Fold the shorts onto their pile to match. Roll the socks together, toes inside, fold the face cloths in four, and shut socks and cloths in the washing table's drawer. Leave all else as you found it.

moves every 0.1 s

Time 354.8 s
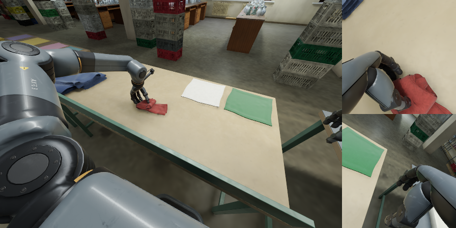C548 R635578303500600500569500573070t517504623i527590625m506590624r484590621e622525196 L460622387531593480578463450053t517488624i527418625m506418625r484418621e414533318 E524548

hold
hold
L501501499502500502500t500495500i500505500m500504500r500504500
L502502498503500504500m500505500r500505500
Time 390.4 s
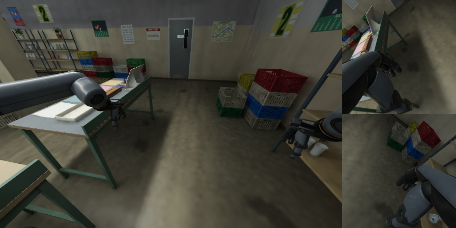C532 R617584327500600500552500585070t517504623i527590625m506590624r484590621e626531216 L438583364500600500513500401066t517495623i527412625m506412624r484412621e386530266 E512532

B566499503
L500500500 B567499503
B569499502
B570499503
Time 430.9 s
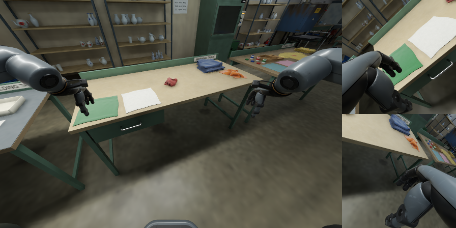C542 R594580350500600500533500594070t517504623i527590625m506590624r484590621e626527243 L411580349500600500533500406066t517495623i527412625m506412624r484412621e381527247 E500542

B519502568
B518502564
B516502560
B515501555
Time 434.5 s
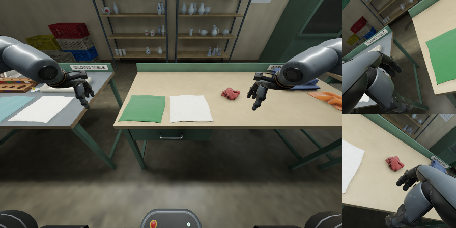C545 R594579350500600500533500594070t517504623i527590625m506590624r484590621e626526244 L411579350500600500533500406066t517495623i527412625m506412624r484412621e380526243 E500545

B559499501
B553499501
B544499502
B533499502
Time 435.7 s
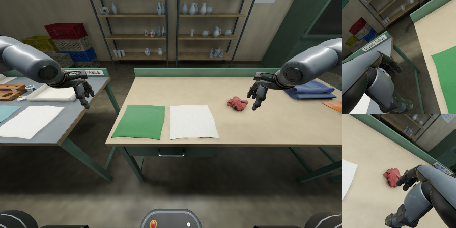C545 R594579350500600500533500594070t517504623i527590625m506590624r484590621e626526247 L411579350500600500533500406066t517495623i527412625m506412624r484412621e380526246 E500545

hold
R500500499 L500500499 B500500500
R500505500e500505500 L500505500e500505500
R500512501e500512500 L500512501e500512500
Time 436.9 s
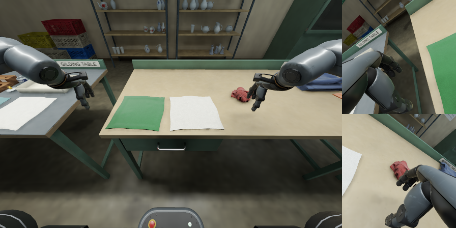C545 R594579350500600500533500594070t517504623i527590625m506590624r484590621e626525247 L411579350500600500533500406066t517495623i527412625m506412624r484412621e380525246 E500545

hold
R500499500
hold
hold
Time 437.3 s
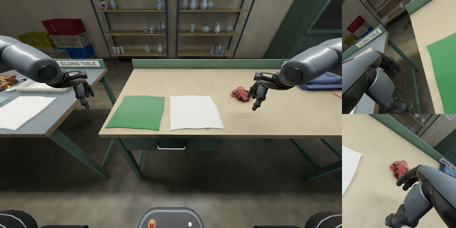C545 R594579350500600500533500594070t517504623i527590625m506590624r484590621e626526247 L411579350500600500533500406066t517495623i527412625m506412624r484412621e380526246 E500545

R486501501500499500500t500504500i500498500m500499500r500499500 L502501502500501500500t500497500m500501500r500501500
R473500502500497500500t500509500i499493500m500493500r501494500 L503501504t500492500i500505500m500507500r501507500
R467500503500497501500t500513500i499487500m500488500r501489500 L503501505500502499500t500494500i499511500m500512500r501512500
R466501503500497501500t500506500m500488500r501489500 L503501506t500495500
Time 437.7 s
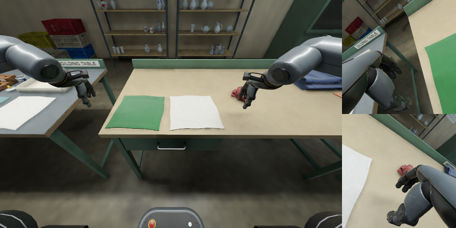C545 R583579351499600500530500595051t517513623i527580625m506582624r484582621e625524252 L413579352501600500531500405052t517489623i527419625m506420625r484420621e381525248 E500545

R465501504500496500500t500504500i500495500m500495500r500495500 L504501506500502500500t500496500i500504500m500505500r500505500
R464501506500496501500t500498500m500500501r500496500 L505501507500502499500t500496500i500503500m500502500
R463502507500496501500t500507500i500496500m500499500 L505501509500502499500t500496500
R462502508500496501500t500501500i500499500m500498500 L506501510501502499500t500498500m500501500
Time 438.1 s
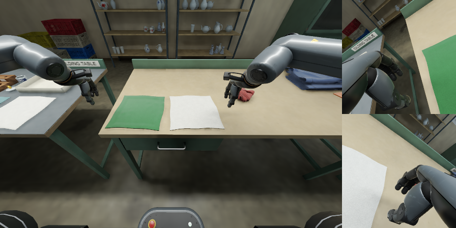C545 R567580354499600500524500597044t517516623i526576625m506578625r485577621e621522262 L415579355501600500528500404044t517484623i526423625m506424624r485423621e381525251 E500545

R462502509500496501500t500504500i500498500e486492527 L506502511501502499500t501492499i500506499m500503499
R462502509501496501500t500500501i500501500e483491527 L506502511500502500500t500499500i500501500m500501500
R461502510501496501500 L507502512500503500500i500499500m500499500
R462503512500496501500 L507503513501503499500
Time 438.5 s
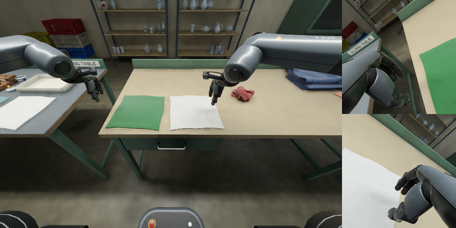C545 R550580358498600500518500598043t517517624i526576625m506577625r485577621e614519274 L418580361502600500525500403041t517482623i526424625m506424624r485423621e383524256 E500545

R462503513500496501500 L507503514501502499500
R462503514501496501500t500500499 L508503514500502499500
R462504514501496501500 L508503515500502499500
R463504514500496501500 L508504516501503499500
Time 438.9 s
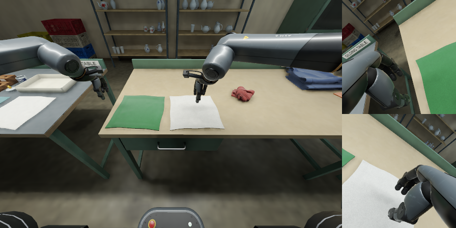C545 R533582365496600500512500599043t517517623i526576625m506577625r485577621e604518287 L421582367504600501521500402043t517483623i526424625m506423624r485423621e385523263 E500545

R463504515500495501500 L508504516
R464504516501495501500e473500522 L509504516500502500500
R465504516501496501500 L509504516500503499500
R465504516501496501500 L509505517501503499500
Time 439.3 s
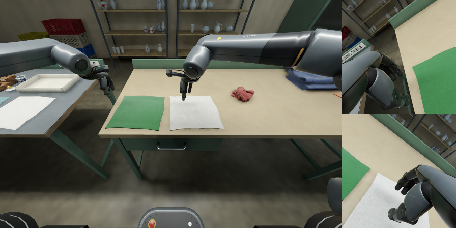C545 R517584372495600500505501600043t517517623i526576625m506577625r485577621e592519297 L425584374505600500517499402043t517483623i526424625m506423624r485423621e387524270 E500545

R464506519501496501500 L510506519501502499500
R464507523501496501500 L511506522500502499500
R463508526500496502500 L512509524500503499500
R463509528500496502500 L513511526501503499500e515504523
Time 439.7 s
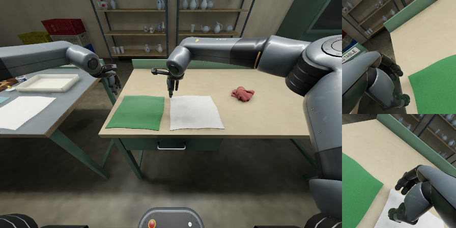C545 R501587382494600499499501600043t517517623i526576625m506577625r485577621e578524306 L430588385507600500513499401043t517483623i526424625m506423624r485423621e392525279 E500545

R466511528501497501500 L512512526501502499500
R470512526501497501500 L512512524501502499500
R476514523501497502500 L510515520501502499500
R482515519501497502500 L507515517501502499500
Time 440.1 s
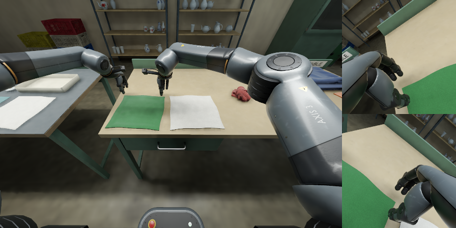C545 R488593393492600498494501600043t517517623i526576625m506577625r485577621e562533311 L435593395508600500510500401043t517483623i526424625m506423624r485423621e399529288 E500545

R489516514501497501500 L504517512500502500500
R495519509501498501500 L502520508500502500500
R499524506 L501524505
R501526504500500500500 L500527503
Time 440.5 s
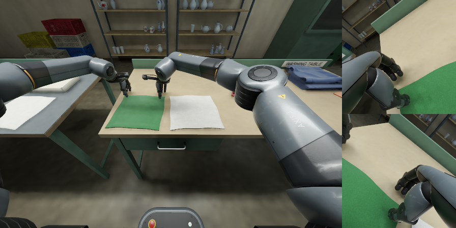C545 R486602397491600498492501600043t517517623i526576625m506577625r485577621e556540313 L436603398508600500508499400043t517483623i526424625m506423624r485423621e401534293 E500545

R500518501 L500518501
hold
L499502499
hold
R500504500t500502500i500497500m500498500r500497500 Lt500498500i500503500m500502500r500503500
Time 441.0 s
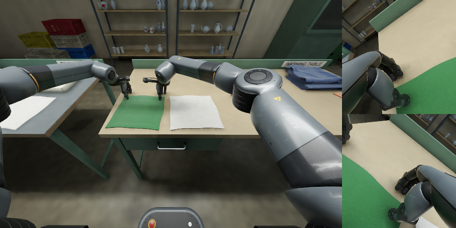C545 R486604397491600499492501600043t517517623i526576625m506576624r485577621e555542313 L436606398509600500508500400043t517483623i526424625m506423624r485423621e401536294 E500545

R500505499t500504500i500495500m500496500r500495500 L500503500t500495500i499506500m500505500r500505500
Rr500495500 L500504499r500505500
R501505499i500495500m500496500r501494500 L500504499499500500500i499506500m500505500r500505500
R501505499t500504500i500495500m500496500r501494500 L499503499t500496500i499506500m500505500r500505500
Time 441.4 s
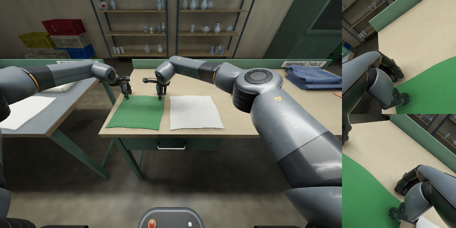C545 R486604397491600499492501600036t517520623i526571625m506573624r485571621e556542313 L436606398509600500508499400034t517479623i526430625m506428624r485428621e401536294 E500545

R501505499i500495500m500496500r501494500 Lt500496500i499506500r500505500
R501505498i500495500m500496500r501494500 L500503499t500496500i499506500m500504500r500505500
Rt500503500i500495500m500496500r501494500 L500503499t500496500i499506500m500504500r500505500
R501505499t500503501i500495500m500496501r501494500 L499503499t500496500i499506499m500504500r500505500
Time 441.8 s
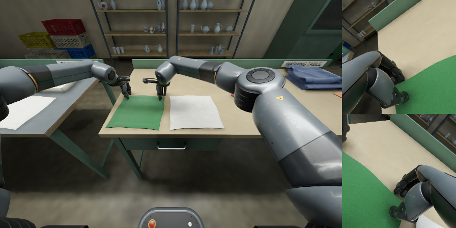C545 R486604396491600498492501600027t517523623i525565625m506568624r486563621e557541313 L436606397509600499508499400024t517476623i525437625m506434624r486435621e401536294 E500545

R501505499t500503501i500495500m500496501r501494500 L499503499t500495500i499506499m500505500r500505500
R501505499t500504500i500495500m500496500r501494500 L500503499t500495500i499506500m500505500r500505500
R501505499t500505500i500495500m500495500r501494499 L500503499t500495500m500505500r500505500
R501505498499500500500t500506500i500495500m500495500r501494499 L499503499t500495500i500505500m500505500r500505500
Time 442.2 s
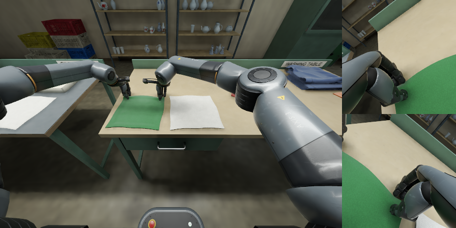C545 R486604395491600498492501600018t517526623i525559625m506563624r487556621e557541313 L436606396509600500508499400013t517472624i524444625m506440624r486441621e400535293 E500545

Ri499494500m500495500r501494500 L499503499t500495500i499506500m500505500r500505500
R501505499t500506500i499494500m500495500 L499503499t500494500i499506499m500505500r500506500
R501505499t500506500i499494500m500495500r500495500 L499503499499500500500t500494500i499506499m500505500r500506500
R501505499500500499500t500506500i499493499m500495500 L500504499t500493499m500505500r501506500
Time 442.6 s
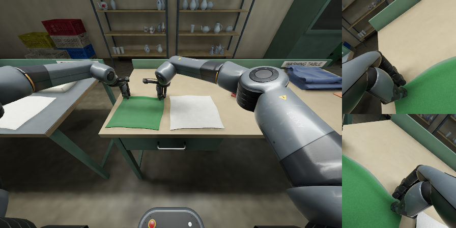C545 R486604394491600498492502600008t517531624i524554625m506558625r487551621e558541313 L436606396509600500508499400005t517469624i524449625m506445625r487446621e400535293 E500545

Rt500507500m500495500 Lt500497499m500505500r500505500
Rt500507500m500494500 L499504500i500503499m500505500
Rt500503499i500498499m500494499 L499504500t501491498i499506498m500502499
Rt500506498i500497499m500498499 Lt502477493i499513495m500505497
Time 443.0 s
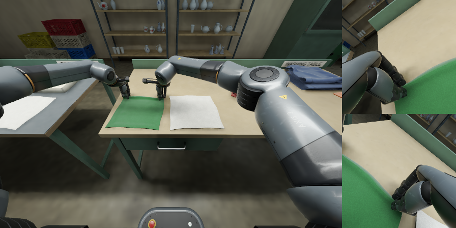C545 R486604394491600498492502600001t517533625i524551625m506552625r487548621e558540313 L436606395509600499508498400002t517468624i524449625m506449625r487452621e400535293 E500545

Rt502520494i499489496m500495497 Lt504465485i498520490m500508494
Rt504533487i499483492m500492495 Lt505462482i498523489m500510494
Rt506542480i498478488m500489494 Lt506463482m500510494
R501505501 L499503501
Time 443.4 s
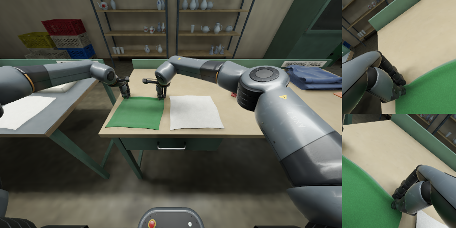C545 R486604394491600498492502600000t517535624i524550625m506550624r487548621e558540313 L436605395509600499508498400000t516465624i524449625m506449624r487452621e400535293 E500545

R501499499 L499497499500500500500t506463482i498523488m500511494
R501491497501500500500t505539480i498476488 L499490496501500500500
R501485493502500500500 L499484493502500501500
R501481489503500500500 L500481490502500501500
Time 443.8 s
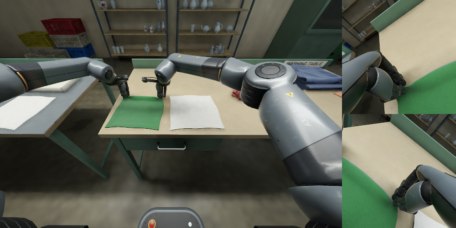C545 R486602392491600499492501600000t516540623i524550625m506549624r487548621e560537312 L436603393509600500508499400000t515464623i524450625m506449625r487452621e398532289 E500545

R501482487t507529483 L500482486502500500500
R500484486501500500500t507529484m500491495 L499484485502500500500e491487485
R498487485501500500500 L498487485
R499489485501500500500t506525487i499486492m500492496r500504500 L500489486501500500500
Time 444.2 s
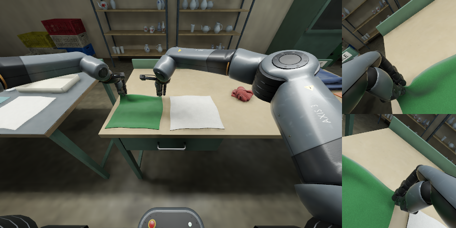C545 R486594386491600502492497600000t514544622i524548624m506550624r487548621e564531310 L435595387508600504509503400000t515464623i524450625m506449625r487452621e395528283 E500545

R500494490501500500500 L500494490
Rt507527486i499485491
hold
Rt505518491i499489495m500494497
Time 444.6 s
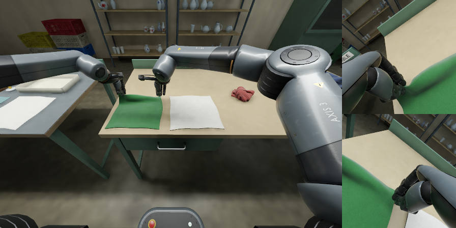C545 R486592384491600503492496600000t515545621i524549624m506551624r487551621e566529310 L435593385508600504509504400000t515464623i524450625m506449625r487452621e393527281 E500545

Rt503510495i499494497m500497498
R500500500t502506496i500496498m500499499 L500500501
R500502504499500500500t501496499i500505501m500507501r499508501 L501504505
R501506509t500479502i502517503m500517503r498518501 L501508510499500499500
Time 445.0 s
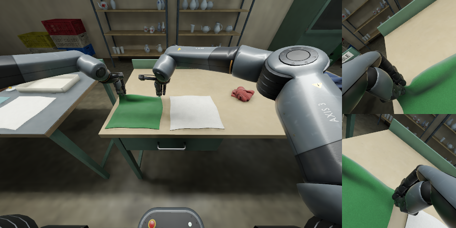C545 R486593385491600502492497600000t515543621i524551624m506552624r487553621e565530310 L435594386508600504509504400000t515464623i524450625m506449625r487452621e394527282 E500545

R501509511498500500500t498467502i503532502m500529503r498528500 L502512514498500499500
R501510512t500470502m500521501r498520500 L502514515498500500500
R501510512499500500500t501483500i502518499m500514499 L502514513
R501511512499500500500i501506499m500507498r499506499 L502513512499500500500
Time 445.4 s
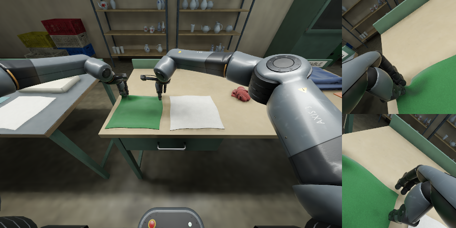C545 R486596389491600500492499600049t514513623i527580626m506578627r485578622e562534311 L436599391509600501508501400000t515464623i524450625m506449625r487452621e397531288 E500545

R500512512 L502513511
R500512510t501500500i500500499 L502512509
R500507506i500499499 L501507505
L500502501
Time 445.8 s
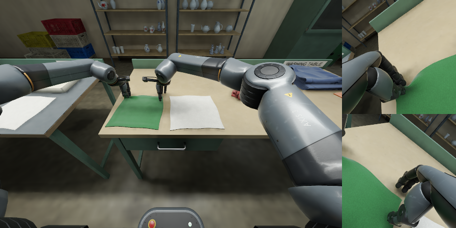C545 R486601394491600499492500600056t516510623i527583625m506583625r484582621e559538312 L437605395509600500508500400000t515464623i524450625m506449625r487452621e400534292 E500545

R500499499t501501501i500499500m500499500
hold
Lt507465483i498522489
Lt505478491i499510495m500501498r499492501
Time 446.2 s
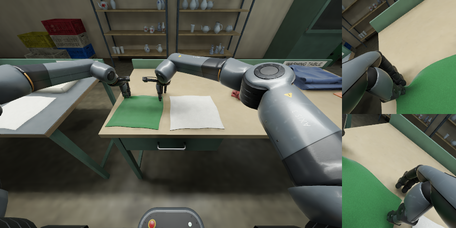C545 R486601394491600499492500600054t517511624i527582625m506582625r484582621e559538312 L437605396509600501508500400000t515464623i524450625m506449625r487452621e400534292 E500545

L500499500t502505500i501487502m500488500r498481502
Lt502524501i503470501m500470501r497471501
Lt502528500i503470499m500473500r498474499
Lt501522500m500482499
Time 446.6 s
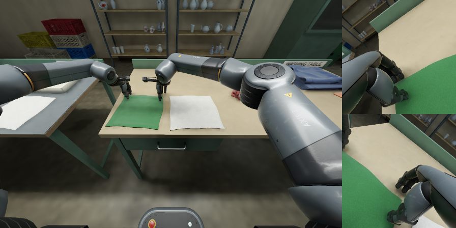C545 R486601394491600499492500600054t517511624i527582625m506582625r484582621e559538312 L437604396509600501508500400028t517475624i525431627m506429626r485429623e400534292 E500545

Lt500508499m500494499r499493498
Li500498500
hold
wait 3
L500499500
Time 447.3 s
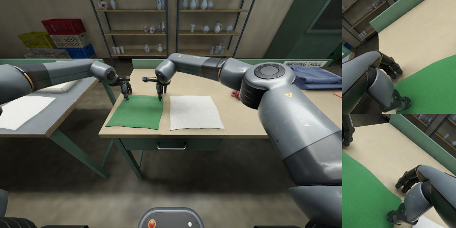C545 R486601394491600499492500600054t517511624i527582625m506582625r484582621e559538312 L437604396509600501508500400054t517489623i527418625m506418624r484418621e400534292 E500545

L499499500
L499498500
hold
L499499499
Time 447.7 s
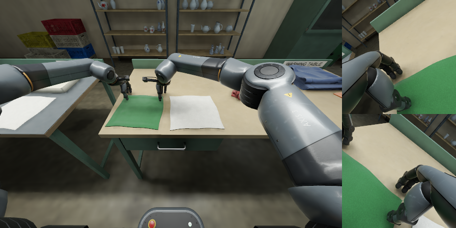C545 R486601394491600499492500600054t517511624i527582625m506582625r484582621e559538312 L437604396509600501508500400054t517489623i527418625m506418624r484418621e400534292 E500545

L499499499
hold
L500498500
hold
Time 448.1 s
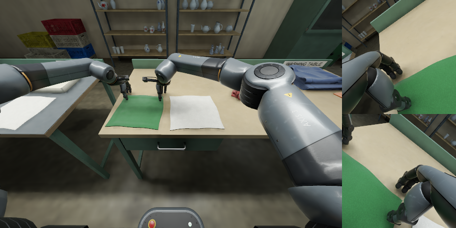C545 R486601394491600499492500600054t517511624i527582625m506582625r484582621e559538312 L436603395509600501508500400054t517489623i527418625m506418624r484418621e400534291 E500545

L499498500
hold
hold
L500499499
hold
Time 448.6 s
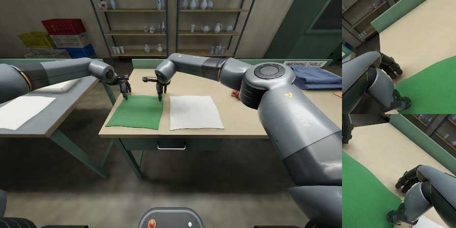C545 R486601394491600499492500600054t517511624i527582625m506582625r484582621e559538312 L436603395509600501508500400054t517489623i527418625m506418624r484418621e400534291 E500545

hold
L500500500
hold
R500501500 L500501500
R499504501 L501503500
R497507501 L501506500
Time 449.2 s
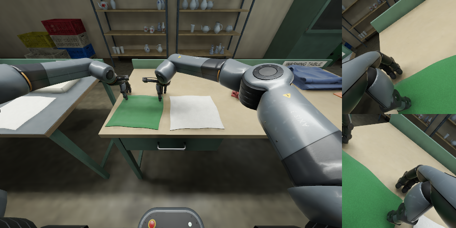C545 R486602394491600499492500600054t517511624i527582625m506582625r484583621e559539312 L436604395509600501508500400054t517489623i527418625m506418624r484418621e400534291 E500545

R497509502499500499500 L501508500
R497508502 L501508500
R498505501500500500500
L500502500
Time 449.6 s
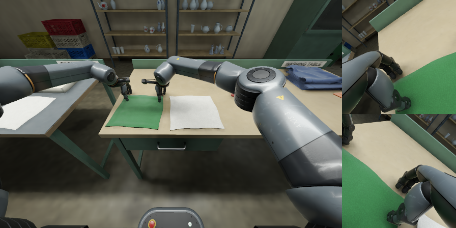C545 R485604395492600499492500600054t516511624i527582625m506582625r484583621e557541313 L436606396509600501508500400054t517489623i527418625m506418624r484418621e400535292 E500545

L500503501499500500500
hold
Rm500501500
Rt500502500i500497500m500497500r500497500 L500502500t500496500i500503500m500503500r500503500
R500504499t500504500i500495500m500495500r500495500 L500502499t500494500i500505500m500505500r500505500
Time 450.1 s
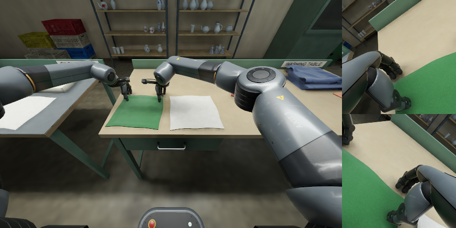C545 R485604395492600499492501600054t516511624i527581625m506582625r484582621e556541313 L436606396509600500509499400053t517489623i527418625m506419624r484419621e400535293 E500545

R500504498 L500502498m500505500
R500504497t501505500i500495500m500495500r500495500 L500502498t500495500i500505500m500505500r500505500
R500504498i499495500m500495500r500495500 L500502498t500496500i500505500m500505500r500505500
R500504498t501504500i499494500m500495500r500495500 Lt500496500i500505500m500505500r500505500
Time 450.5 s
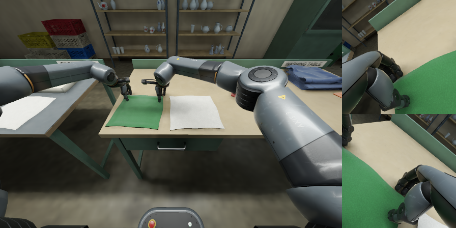C545 R485604394492600499492501600045t516515624i526576625m506576625r485577621e557540313 L437606395509600500508499400043t516484623i526424625m506425624r485424621e399535292 E500545

R500504498t500504500i499494500m500495500r500495500 L500502498t500496500i500505500m500505500r500505500
R500504497t500505500i499494500m500495500r500495500 L500502498t500496500i500505500m500505500r500505500
R500504497500500500500t501505500i499494500m500495500r500496500 L499502498t500496500i500505500m500505500r500505500
R501504498t501505500i499494500m500495500r500496500 L499502498t500496500i500505500m500505500r500505500
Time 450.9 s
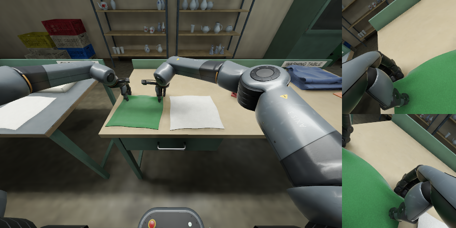C545 R485604393491600498492501600032t516519624i525568625m506569625r485570621e558540313 L437606394509600500509499400032t516480623i526431625m506432625r485431621e399534291 E500545

R501503498t501505500i499494500m500495500r500496500 L500502498t500496500i500505500m500505500r500504500
R500503498t501505500i499494500m500495500r500496500 L500502498t500496500i499505500m500505500r500504500
R500504498500500500500t500505500i499493500m500495500r500496500 L500502498t500496500i499505500m500505500r500504500
Rt500505500i499493499m500495500r500496500 L500502498499500500500t500496500i499506500m500505500r500505500
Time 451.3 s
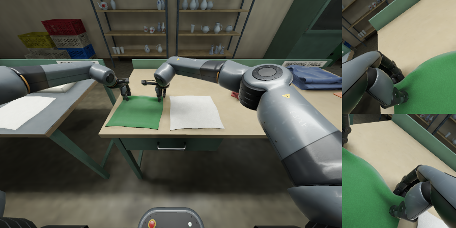C545 R485604392491600498492501600023t517523624i525561625m506564625r486566621e559539313 L437606393509600500508499400023t517476623i525436625m506437625r486436621e398534291 E500545

R500503498t500505500i499493499m500495500r500496500 L500502498t500496500i499506500m500505500r500505500
R500504498t500506500i499494500m500495500r500496500 L500502499t500496501i499506500m500505500r500505500
R500504498t501506500i500495500m500495500r500496500 L500502498t500496501i499506500m500505500r500505500
R501504498t501506500i499494499m500495500r500496500 L500502498t500495500i499506500m500505500r500505500
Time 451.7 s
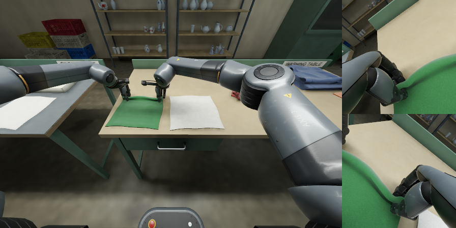C545 R485604390491600498492501600011t516528624i524554626m506557625r486560621e560539313 L437606391509600499509498400011t517471624i524443625m506443625r486442621e398534290 E500545

R501504498499500499500t501506500i499494499m500495500r500495500 L500502498t500493500i499507499m500506500r500505500
Rt500507500m500494500r500495500 Lt500493499i499509498m500506499r500505500
R500504500500500500500t500501499i500498499m500494499r500495500 Lt500498500m500507499r500505500
Rt500504499i500497499m500499499r501494500 Lt501490497i499508497m500505497r501506500
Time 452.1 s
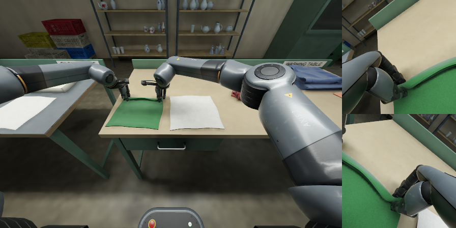C545 R485604390491600497492502600004t517531625i524551625m506551625r487554621e560539313 L437606391509600499509498400006t517470625i524447626m506446626r487448621e398533290 E500545

Rt502518495i499489496m500496498r501493500 Lt502476492i499515494m500509495
Rt503532488i499483492m500493496 Lt504463484i498521490m500512493
Rt505540482i498477489m500489495 Lt504461482i498522489m500513493
hold
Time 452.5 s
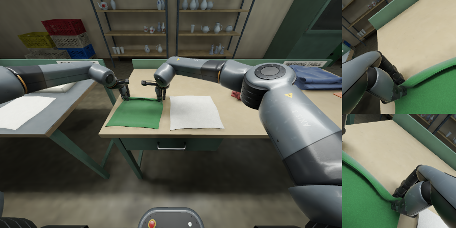C545 R485604390491600497492502600000t517533624i524550625m506550624r487548621e560539313 L437606391509600499509498400001t518466624i524449625m506447625r487453621e398533290 E500545

Lt504463482
Rt505538482m500490494
R501501499 L500500500500501500500i498523489
R501495497501502500500 L499494498501502500500
